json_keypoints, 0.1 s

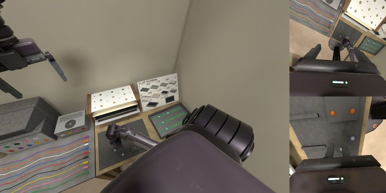R 400 -76 62, 0 -1 -100, -93 38 0, 24. L 512 25 604, 0 0 -100, 0 -100 0, 110. Base. Head -43 47. Camera 114 -55 806, 50 -46 -73, -68 -73 0
{"right": {"points": [399.8, -75.5, 181.5, 419.9, -84.5, 61.5, 379.4, -68.0, 61.5]}, "left": {"points": [511.9, 24.3, 723.6, 511.7, -40.4, 603.5, 511.8, 89.6, 603.8]}, "base": [0.0, 0.0, 0.000], "head": [-0.748, 0.821]}

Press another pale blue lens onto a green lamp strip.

{"right": {"points": [405.0, -36.6, 168.8, 425.2, -44.8, 48.8, 384.6, -28.3, 48.8]}, "left": {"points": [512.2, 24.8, 723.5, 512.0, -39.8, 603.3, 512.0, 90.2, 603.7]}, "base": [-0.1, 0.1, 0.000], "head": [-0.746, 0.821]}
